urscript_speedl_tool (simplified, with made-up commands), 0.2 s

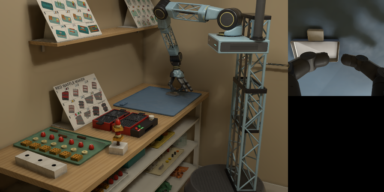R 273 777 2686, 5 99 -13, 76 -12 -63, 20, tips 0 -24 158, 30 119 162, 0 19 160, -30 116 164. Camera 825, 0 29 96, 100 0 0

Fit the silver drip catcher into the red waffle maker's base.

speedl(in_tool([0.088, -0.106, -0.047, -0.01, -0.78, -0.10]), a=5)
rq_move(185)
set_thumb([0.000, -0.034, 0.005])
set_index([0.000, 0.004, -0.005])
set_middle([0.000, 0.034, 0.000])
set_ring([0.000, 0.012, -0.009])
